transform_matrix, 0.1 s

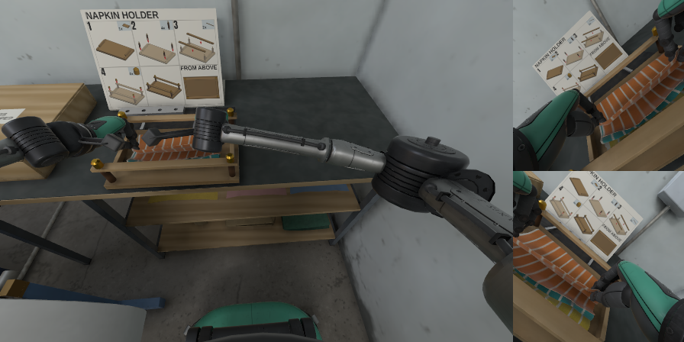R 556 90 76, 24 4 -97, 96 14 24, 0, tips 16 39 126, 22 51 126, 8 49 127, -10 43 56, -22 42 51. L 548 291 71, 24 -4 -97, -97 10 -24, 0, tips 9 -56 119, 21 -47 124, 6 -69 123, -10 -43 56, -22 -42 51. Base. Head -4 44. Camera 143 -5 470, 61 -5 -79, -7 -100 1
right matrix: -0.143 0.960 0.241 0.556 0.990 0.137 0.044 0.090 0.009 0.244 -0.970 0.076; gripper: 0.000; thumb: 0.016 0.039 0.126; index: 0.022 0.051 0.126; middle: 0.008 0.049 0.127; ring: -0.010 0.043 0.056; little: -0.022 0.042 0.051
left matrix: -0.109 -0.966 0.235 0.548 -0.994 0.103 -0.038 0.291 0.013 -0.238 -0.971 0.071; gripper: 0.000; thumb: 0.009 -0.056 0.119; index: 0.021 -0.047 0.124; middle: 0.006 -0.069 0.123; ring: -0.010 -0.043 0.056; little: -0.022 -0.042 0.051
base: 0.000 0.000 0.000
head: -0.070 0.768

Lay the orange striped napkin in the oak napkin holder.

right matrix: -0.138 0.937 0.321 0.556 0.990 0.129 0.048 0.087 0.004 0.324 -0.946 0.075; thumb: 0.017 0.067 0.115; index: 0.020 0.036 0.119; middle: 0.005 0.036 0.119; ring: -0.011 0.043 0.056; little: -0.021 0.041 0.051
left matrix: -0.110 -0.945 0.308 0.548 -0.994 0.102 -0.044 0.293 0.010 -0.311 -0.950 0.070; thumb: 0.017 -0.065 0.115; index: 0.020 -0.038 0.121; middle: 0.005 -0.067 0.123; ring: -0.011 -0.043 0.056; little: -0.021 -0.041 0.051
